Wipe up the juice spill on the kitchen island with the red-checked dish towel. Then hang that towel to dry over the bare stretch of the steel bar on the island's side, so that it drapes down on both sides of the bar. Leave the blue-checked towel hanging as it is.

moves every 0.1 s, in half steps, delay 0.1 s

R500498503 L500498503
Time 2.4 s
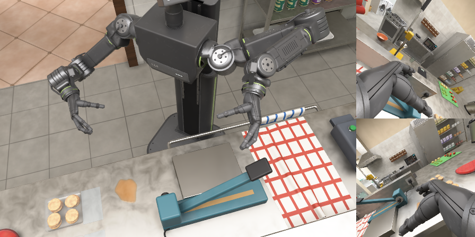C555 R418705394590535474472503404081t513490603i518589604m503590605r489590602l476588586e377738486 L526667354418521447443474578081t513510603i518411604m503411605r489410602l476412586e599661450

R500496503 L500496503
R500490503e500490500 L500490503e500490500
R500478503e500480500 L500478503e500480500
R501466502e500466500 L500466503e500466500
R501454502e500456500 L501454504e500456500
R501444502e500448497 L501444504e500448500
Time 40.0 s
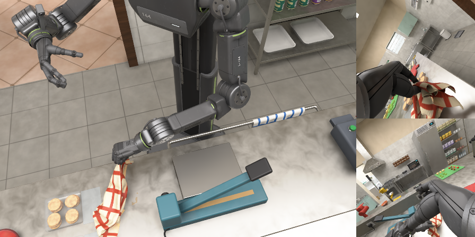C555 R418645394590535474472503404081t513490603i518589604m503590605r489590602l476588586e377678486 L437728365463588470591540504000t512467604i514455606m506463554r492464548l482465544e539703415

L566396532491548492500t502489496e576436432
L570396537492546493500i502512495e577430436
L572396540496546495500e577424442
L577398546500542497500e575426456
L581402554504540499500
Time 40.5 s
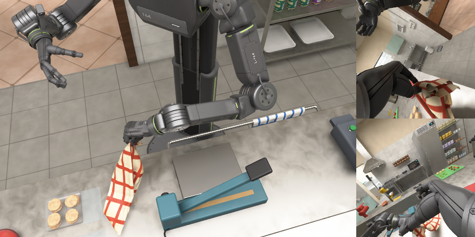C555 R418645394590535474472503404081t513490603i518589604m503590605r489590602l476588586e377678486 L451707372459588477590534471000t512467604i514455606m506462553r492464548l482465543e556690402

L584406561508536504500i502512496
L587412569512534506500
L590418572516530508500
L592422578520528509500
L593426579524524511500
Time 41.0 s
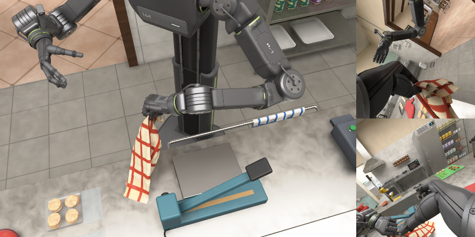C555 R418645394590535474472503404081t513490603i518589604m503590605r489590602l476588586e377678486 L468688385454588493579537451000t512468605i514456606m506462553r492464548l482465543e573676400

L594430584527522512500e582444552
L589438580527518512500e569462565
L581444576526516510500e553490573
L569452565523514510500
L559460555519512508500
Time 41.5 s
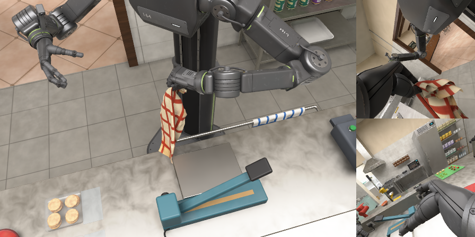C555 R418645394590535474472503404081t513490603i518589604m503590605r489590602l476588586e377678486 L487674403447584516567552448000t512468605i514456606m506462553r492464548l482465543e590665411

L546468542515510506500
L536476533511506504500
L525484521510504503500
hold
hold
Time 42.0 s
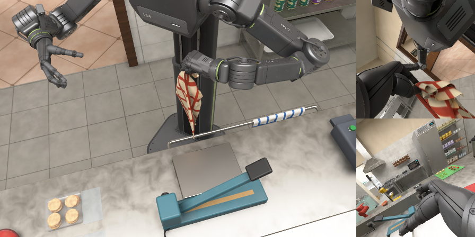C555 R418645394590535474472503404081t513490603i518589604m503590605r489590602l476588586e377678486 L497667412445579528562560449000t512468605i514456606m506462553r492464548l482465543e593670423

hold
hold
hold
hold
L499496506
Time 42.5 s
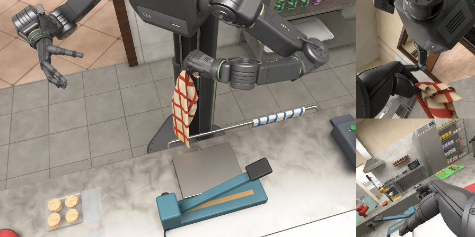C555 R418645394590535474472503404081t513490603i518589604m503590605r489590602l476588586e377678486 L497667412445579529561561450000t512468605i514456606m506462553r492464548l482465543e593670423

hold
hold
hold
hold
hold
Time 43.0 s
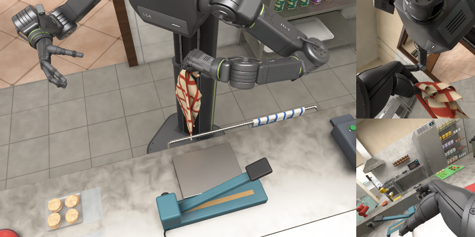C555 R418645394590535474472503404081t513490603i518589604m503590605r489590602l476588586e377678486 L497667413445579529561561450000t512468605i514456606m506462553r492464548l482465543e593670423

hold
hold
hold
hold
hold
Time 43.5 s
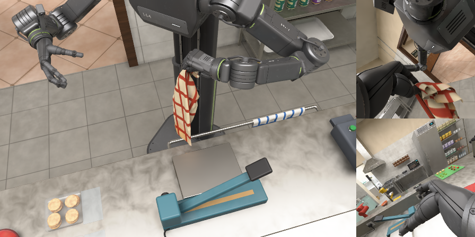C555 R418645394590535474472503404081t513490603i518589604m503590605r489590602l476588586e377678486 L497667413445579529561561450000t512468605i514456606m506462553r492464548l482465543e593670423

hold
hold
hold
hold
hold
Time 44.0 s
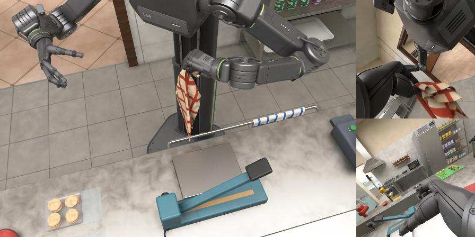C555 R418645394590535474472503404081t513490603i518589604m503590605r489590602l476588586e377678486 L497667413445579529561561450000t512468605i514456606m506462553r492464548l482465543e593670423

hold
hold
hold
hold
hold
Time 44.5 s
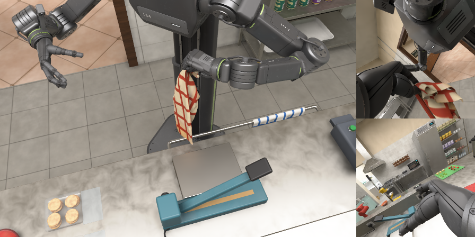C555 R418645394590535474472503404081t513490603i518589604m503590605r489590602l476588586e377678486 L497667413445579529561561450000t512468605i514456606m506462553r492464548l482465543e593670423

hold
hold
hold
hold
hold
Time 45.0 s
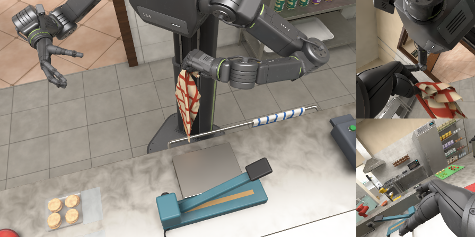C555 R418645394590535474472503404081t513490603i518589604m503590605r489590602l476588586e377678486 L497667413445579529561561450000t512468605i514456606m506462553r492464548l482465543e593670423

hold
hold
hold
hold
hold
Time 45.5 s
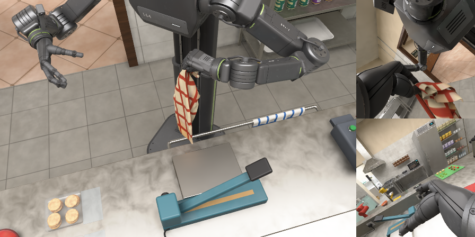C555 R418645394590535474472503404081t513490603i518589604m503590605r489590602l476588586e377678486 L497667413445579529561561450000t512468605i514456606m506462553r492464548l482465543e593670423

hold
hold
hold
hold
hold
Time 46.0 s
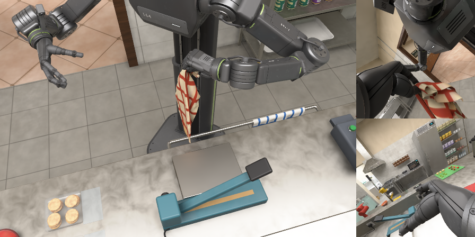C555 R418645394590535474472503404081t513490603i518589604m503590605r489590602l476588586e377678486 L497667413445579529561561450000t512468605i514456606m506462553r492464548l482465543e593670423

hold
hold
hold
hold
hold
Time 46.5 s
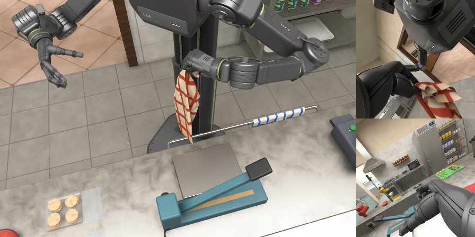C555 R418645394590535474472503404081t513490603i518589604m503590605r489590602l476588586e377678486 L497667413445579529561561450000t512468605i514456606m506462553r492464548l482465543e593670423

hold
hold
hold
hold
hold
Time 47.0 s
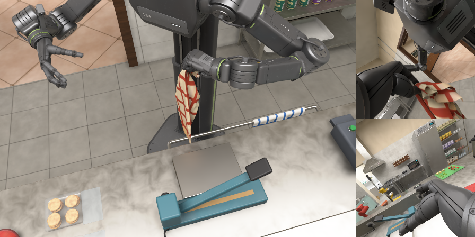C555 R418645394590535474472503404081t513490603i518589604m503590605r489590602l476588586e377678486 L497667413445579529561561450000t512468605i514456606m506462553r492464548l482465543e593670423

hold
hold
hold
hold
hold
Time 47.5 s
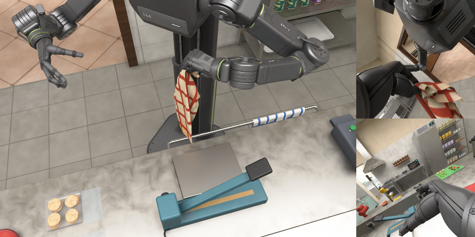C555 R418645394590535474472503404081t513490603i518589604m503590605r489590602l476588586e377678486 L497667413445579529561561450000t512468605i514456606m506462553r492464548l482465543e593670423

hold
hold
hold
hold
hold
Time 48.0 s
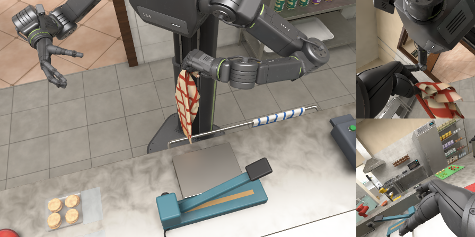C555 R418645394590535474472503404081t513490603i518589604m503590605r489590602l476588586e377678486 L497667413445579529561561450000t512468605i514456606m506462553r492464548l482465543e593670423

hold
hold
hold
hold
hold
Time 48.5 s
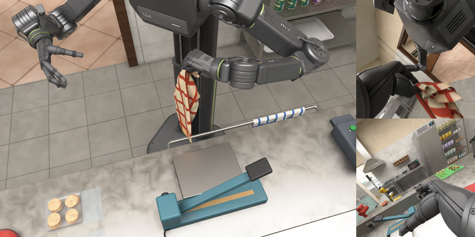C555 R418645394590535474472503404081t513490603i518589604m503590605r489590602l476588586e377678486 L497667413445579529561561450000t512468605i514456606m506462553r492464548l482465543e593670423

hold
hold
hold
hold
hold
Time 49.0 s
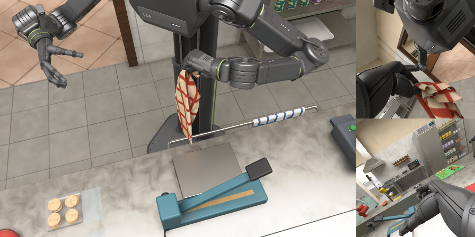C555 R418645394590535474472503404081t513490603i518589604m503590605r489590602l476588586e377678486 L497667413445579529561561450000t512468605i514456606m506462553r492464548l482465543e593670423

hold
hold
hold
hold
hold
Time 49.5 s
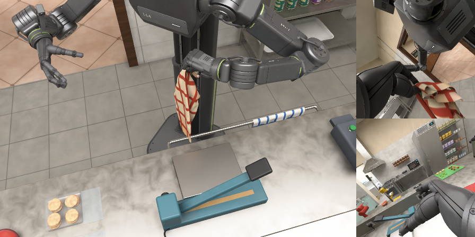C555 R418645394590535474472503404081t513490603i518589604m503590605r489590602l476588586e377678486 L497667413445579529561561450000t512468605i514456606m506462553r492464548l482465543e593670423

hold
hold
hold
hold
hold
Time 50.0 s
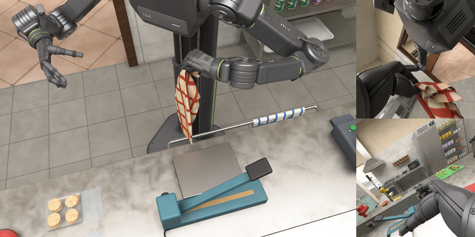C555 R418645394590535474472503404081t513490603i518589604m503590605r489590602l476588586e377678486 L497667413445579529561561450000t512468605i514456606m506462553r492464548l482465543e593670423

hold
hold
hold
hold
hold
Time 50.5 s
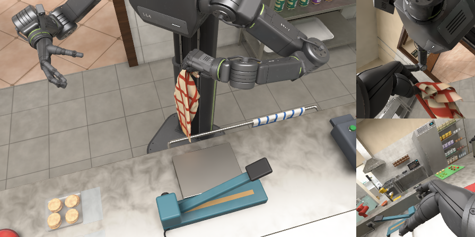C555 R418645394590535474472503404081t513490603i518589604m503590605r489590602l476588586e377678486 L497667413445579529561561450000t512468605i514456606m506462553r492464548l482465543e593670423

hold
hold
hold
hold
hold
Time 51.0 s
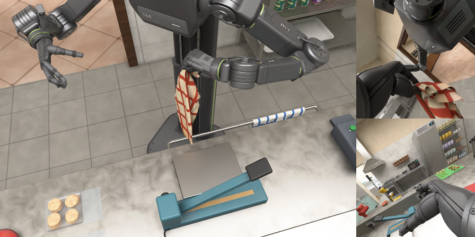C555 R418645394590535474472503404081t513490603i518589604m503590605r489590602l476588586e377678486 L497667413445579529561561450000t512468605i514456606m506462553r492464548l482465543e593670423

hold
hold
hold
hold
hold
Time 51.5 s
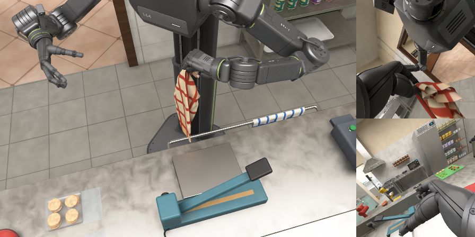C555 R418645394590535474472503404081t513490603i518589604m503590605r489590602l476588586e377678486 L497667413445579529561561450000t512468605i514456606m506462553r492464548l482465543e593670423

L507516505497494500500
L513532507496486498500e513504548
L520552509495480497500e521500575
L519548508496482495500
L515532506496488495500
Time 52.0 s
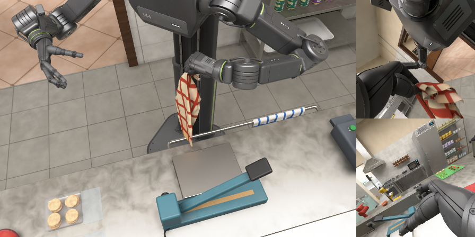C555 R418645394590535474472503404081t513490603i518589604m503590605r489590602l476588586e377678486 L499671413444579524565560453000t512468605i514456606m506462553r492464548l482465543e595671430

hold
Lt502490497i502510496r500500499
Lt501493498i501507498
Lt501494498i501506498m500501502r500501501l500501501
Lm500501503r500501502l501501502
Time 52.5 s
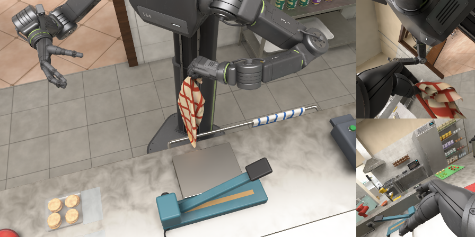C555 R418645394590535474472503404081t513490603i518589604m503590605r489590602l476588586e377678486 L500676413445581520568558456000t512468605i514456606m506462553r492464547l482465543e596671435

Lt501493498i501506498r500501503
Lt501491498m500500502
Li501505498l500501501
hold
Li501506498m500500501
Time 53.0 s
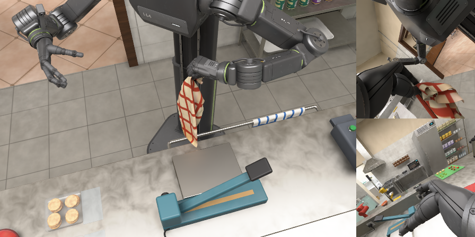C555 R418645394590535474472503404081t513490603i518589604m503590605r489590602l476588586e377678486 L501676413445581520568558456000t512469605i514457605m506463556r492465550l482466545e596671436

Lt501490497
hold
hold
hold
hold
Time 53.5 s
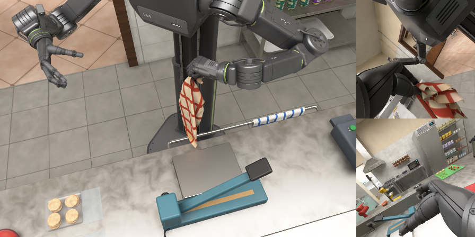C555 R418645394590535474472503404081t513490603i518589604m503590605r489590602l476588586e377678486 L501676413445581520568558456000t512469605i514457605m506463557r492465550l482467545e596671436

hold
hold
hold
hold
hold
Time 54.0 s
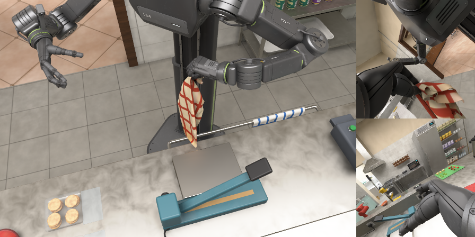C555 R418645394590535474472503404081t513490603i518589604m503590605r489590602l476588586e377678486 L501676413445581520568558456000t512469605i514457605m506463557r492465550l482467545e596671436

hold
hold
hold
hold
hold
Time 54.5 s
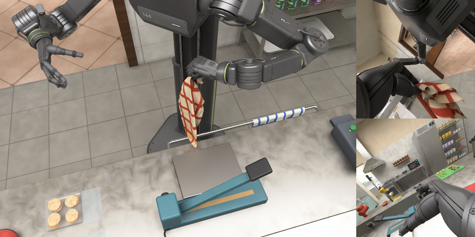C555 R418645394590535474472503404081t513490603i518589604m503590605r489590602l476588586e377678486 L501676413445581520568558456000t512469605i514457605m506463557r492465550l482467545e596671436

hold
hold
L499514506503504498500
L499530508505508496500
L503544500505508493500
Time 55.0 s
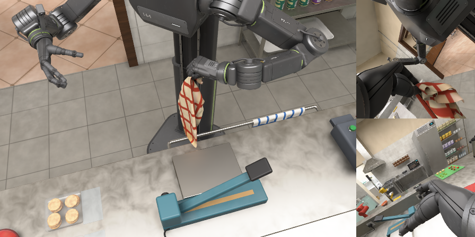C555 R418645394590535474472503404081t513490603i518589604m503590605r489590602l476588586e377678486 L501676413445581521568558456000t512469605i514457605m506463557r492465550l482467545e596670435

L510548487504506492500i501507498
L521538465499496488500t501489497i501508497m500500499
L532526450493488488500t501488497i501509497r500500499l500499499e512478496
L537516437486480488500t502487496i502511496m500500498r500499499e516468500
L538514435484478490500t502487496i502512496m500500498r500499498e515472503
